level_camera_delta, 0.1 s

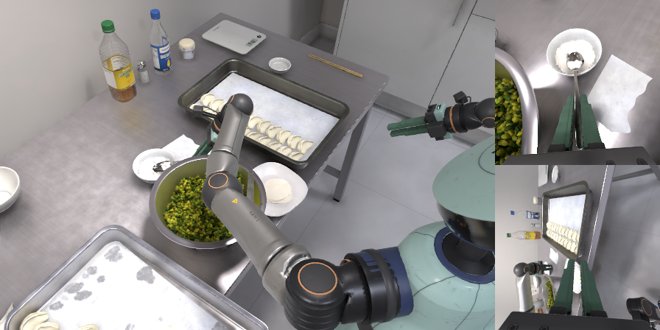R 404 739 792, -68 62 39, 54 79 -30, 10. L -127 885 799, -56 82 -10, -6 8 100, 10. Camera 1687, 2 75 67, 100 -3 0

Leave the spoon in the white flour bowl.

L501487499503500492490
